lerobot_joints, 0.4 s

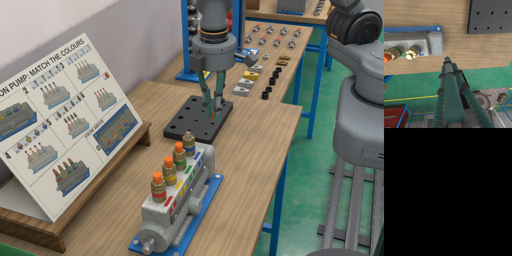R joints 53 -90 27 101 -16 61 -18, 446 95 955, 0 0 -100, 62 -78 0, 17. Torso joints 750. Base. Camera 182 950 1512, 30 -78 -56, -94 -34 -3
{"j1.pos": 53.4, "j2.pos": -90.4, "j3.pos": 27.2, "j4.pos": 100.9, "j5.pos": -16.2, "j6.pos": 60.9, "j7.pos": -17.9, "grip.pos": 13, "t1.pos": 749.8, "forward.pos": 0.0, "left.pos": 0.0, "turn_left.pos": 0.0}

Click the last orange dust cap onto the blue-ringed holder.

{"j1.pos": 39.4, "j2.pos": -82.4, "j3.pos": 31.1, "j4.pos": 87.5, "j5.pos": -19.9, "j6.pos": 72.1, "j7.pos": -15.4, "grip.pos": 8, "t1.pos": 749.8, "forward.pos": 0.0, "left.pos": 0.0, "turn_left.pos": 0.0}
